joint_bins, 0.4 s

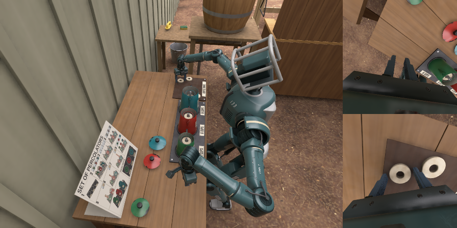R joints 87 70 -110 57 -78 70 -131, 443 -604 15, 0 -1 -100, -89 -45 0, 69. L joints 120 91 -102 116 -82 107 -132, 331 429 223, 1 0 -100, 36 -93 0, 24. Torso joints 370. Base. Camera 347 860 1103, 8 -69 -72, -99 -12 0

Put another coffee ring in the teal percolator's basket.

128 128 128 128 128 128 128 116 128 128 128 128 128 128 128 56 128 128 128 128
